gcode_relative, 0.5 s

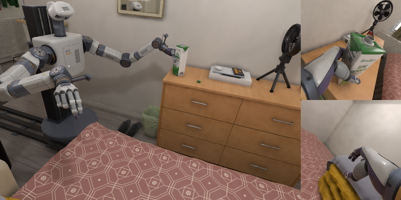R 626 -563 862, 54 -46 -71, 54 -46 71, 46, tips 15 16 124, 24 77 125, 6 77 125, -10 40 66, -21 39 59. L 811 356 840, 67 -48 -56, -58 -81 0, 90, tips 15 6 125, 21 -99 125, 4 -99 125, -12 -100 122, -28 -100 105. Base. Camera 1028 -976 1242, -26 82 -50, 94 34 7

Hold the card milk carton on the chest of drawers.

T1 G91 G1 X0.0 Y0.0 Z0.0 A0.0 B0.0 C0.0 S46.2
T2 G91 G1 X0.0 Y0.0 Z0.0 A0.0 B0.0 C0.0 S72.8
T2 M100 (thumb) 0.0 -6.5 0.2
T2 M100 (index) 0.0 12.3 0.1
T2 M100 (middle) 0.1 9.7 0.0
T2 M100 (ring) 0.1 10.2 -0.1
T2 M100 (little) 0.5 8.2 3.5
